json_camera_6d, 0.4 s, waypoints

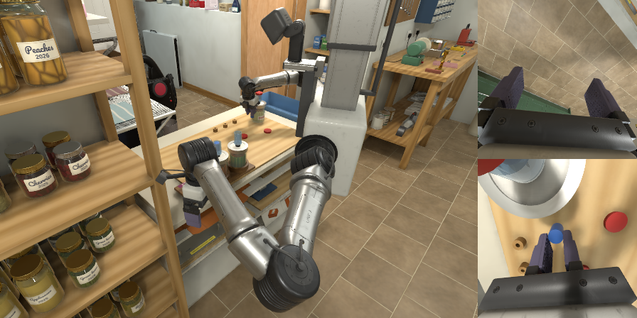R 68 -264 1576, 15 67 73, 82 32 -47, 19. L -98 134 759, 0 83 56, 32 -52 79, 94. Base. Camera 756, 0 -83 -56
{"right": {"position": [0.068, -0.264, 1.576], "rotation": [0.546, -0.668, 0.506, 0.824, 0.321, -0.467], "gripper": 0.019}, "left": {"position": [-0.098, 0.134, 0.759], "rotation": [-0.946, -0.183, 0.268, 0.324, -0.525, 0.787], "gripper": 0.094}, "base": [0.000, 0.000, 0.000]}

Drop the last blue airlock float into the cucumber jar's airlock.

{"right": {"position": [0.064, -0.318, 1.502], "rotation": [0.480, -0.690, 0.542, 0.868, 0.283, -0.408], "gripper": 0.009}, "left": {"position": [-0.099, 0.133, 0.758], "rotation": [-0.946, -0.183, 0.268, 0.324, -0.524, 0.788], "gripper": 0.094}, "base": [0.000, 0.000, 0.000]}
